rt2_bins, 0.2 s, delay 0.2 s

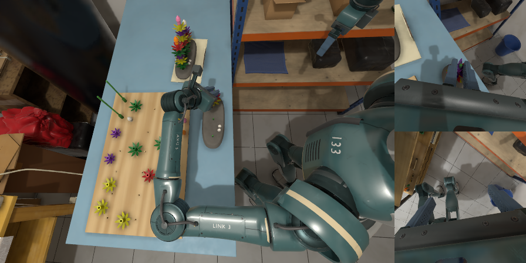R 307 -282 200, 0 0 -100, 0 -100 0, 110. L 485 86 120, 4 -77 -64, -100 -6 0, 13. Base. Camera 234 335 681, 30 -17 -94, -68 -73 -9

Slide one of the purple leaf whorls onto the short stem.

0 128 128 128 128 128 128 0 128 128 128 128 128 128 186 128 128 128
